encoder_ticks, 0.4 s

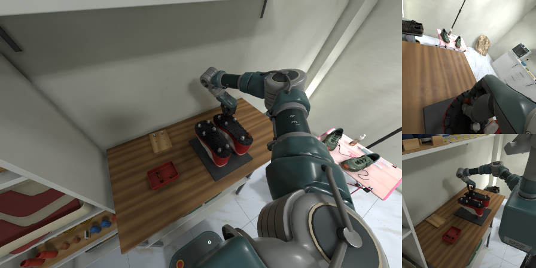R joints 94 50 -112 64 -98 107 -31, 539 -453 192, -1 0 -100, -73 -69 1, 3, tips 15 34 124, 16 61 125, 7 44 72, -10 40 64, -21 39 58. Torso joints 719. Base. Head -30 49. Camera 122 -44 677, 57 -33 -76, -50 -87 0
3121,2611,774,2772,930,3263,1690,3,15,34,124,16,61,125,7,44,72,-10,40,64,-21,39,58,719,0,0,2048,1706,2606

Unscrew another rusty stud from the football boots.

3183,2711,718,2996,767,3129,1457,0,17,48,119,19,45,119,7,44,68,-10,40,60,-20,39,55,719,0,0,2048,1706,2606
